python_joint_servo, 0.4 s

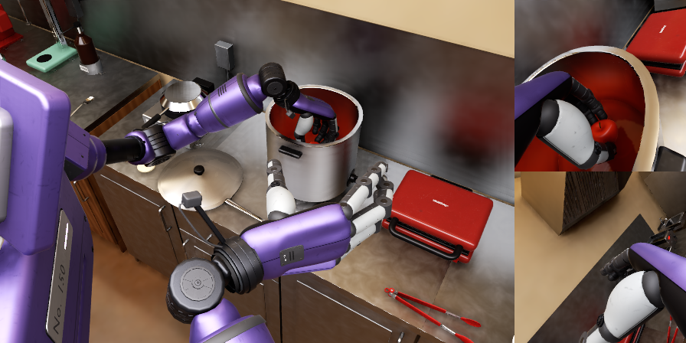R joints 85 30 -64 138 -159 85 -31, 653 44 691, 45 88 -18, 90 -43 10, 168, tips 26 -19 216, 37 182 218, 7 183 219, -22 184 213, -49 181 180. L joints 32 41 -5 92 40 -85 19, 829 630 172, -4 -13 -99, -98 -20 6, 55, tips 27 -41 218, 37 -120 219, 7 -124 219, -22 -118 213, -48 -121 191. Torso joints 643. Camera 440 -517 1317, 10 68 -72, 98 -20 -5
right.servo_j([1.475, 0.530, -1.117, 2.408, -2.782, 1.476, -0.543])
right.gripper.move(0.168)
right.move_thumb(0.026, -0.019, 0.216)
right.move_index(0.037, 0.182, 0.218)
right.move_middle(0.007, 0.183, 0.219)
right.move_ring(-0.022, 0.184, 0.213)
right.move_little(-0.049, 0.181, 0.180)
left.servo_j([0.562, 0.712, -0.083, 1.598, 0.691, -1.487, 0.327])
left.gripper.move(0.055)
left.move_thumb(0.027, -0.041, 0.218)
left.move_index(0.037, -0.120, 0.219)
left.move_middle(0.007, -0.124, 0.219)
left.move_ring(-0.022, -0.118, 0.213)
left.move_little(-0.048, -0.121, 0.191)
torso.move(0.643)

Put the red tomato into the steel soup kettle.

right.servo_j([1.475, 0.531, -1.117, 2.409, -2.784, 1.474, -0.543])
right.move_thumb(0.026, -0.018, 0.216)
left.servo_j([0.529, 0.699, -0.109, 1.562, 0.656, -1.430, 0.306])
left.gripper.move(0.040)
left.move_thumb(0.027, -0.055, 0.215)
left.move_index(0.037, -0.113, 0.217)
left.move_middle(0.007, -0.119, 0.218)
